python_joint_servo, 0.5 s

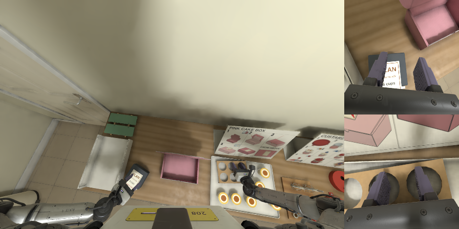R joints -2 63 -87 84 -72 -49 -28, 171 -465 35, 73 0 -68, -1 -100 0, 46. L joints 0 68 -95 131 -58 -44 -96, 101 213 202, 52 -48 -71, -68 -73 0, 50. Torso joints 749. Base. Head 0 69. Camera 216 0 932, 36 0 -93, 0 -100 0
right.servo_j([-0.027, 1.093, -1.520, 1.462, -1.255, -0.863, -0.487])
right.gripper.move(0.046)
left.servo_j([-0.001, 1.192, -1.664, 2.287, -1.012, -0.775, -1.673])
left.gripper.move(0.050)
torso.move(0.749)
base.move(0.000, 0.000, 0.000)
head.move(0.000, 1.200)

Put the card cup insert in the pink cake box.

right.servo_j([-0.023, 1.092, -1.522, 1.455, -1.259, -0.850, -0.485])
right.gripper.move(0.006)
